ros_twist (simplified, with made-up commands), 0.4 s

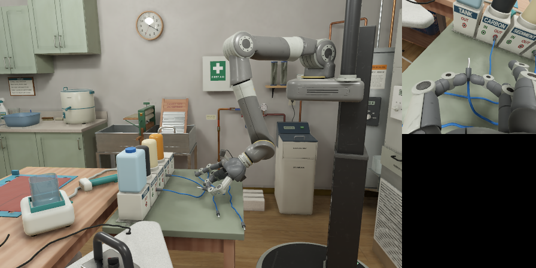R 419 393 806, 71 39 -59, 56 -82 12, 5, tips 0 -16 158, 30 94 176, 0 12 161, -30 95 176. Camera -16 1428 1276, 40 -89 -21, -92 -40 -2

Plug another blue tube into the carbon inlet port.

twist: {linear: {x: 0.182, y: 0.065, z: -0.033}, angular: {x: -0.05, y: 0.13, z: -0.65}}
gripper: {position: 0.000}
thumb: {thumb_x: 0.000, thumb_y: 0.010, thumb_z: -0.005}
index: {index_x: 0.000, index_y: 0.000, index_z: 0.000}
middle: {middle_x: 0.000, middle_y: -0.013, middle_z: -0.013}
ring: {ring_x: 0.000, ring_y: 0.000, ring_z: 0.000}
